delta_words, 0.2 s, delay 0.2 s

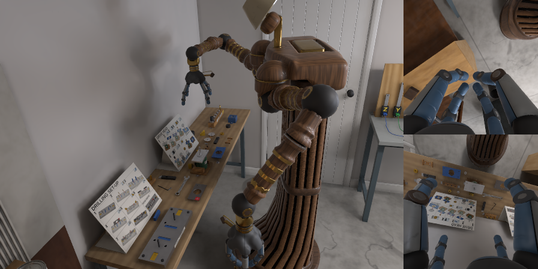R -86 664 1798, 0 100 0, -77 1 -64, 195, tips 0 -110 179, 109 0 179, 0 109 179, -109 0 179. L 83 963 777, 0 100 0, 10 0 100, 22, tips 0 21 179, 21 0 179, 0 -20 179, -21 0 179. Base. Camera 1195, -4 46 89, 100 8 0

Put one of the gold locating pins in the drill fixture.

R right 0 L right 0 open 1t500500500i500500500m500499501r500500500 B502490458
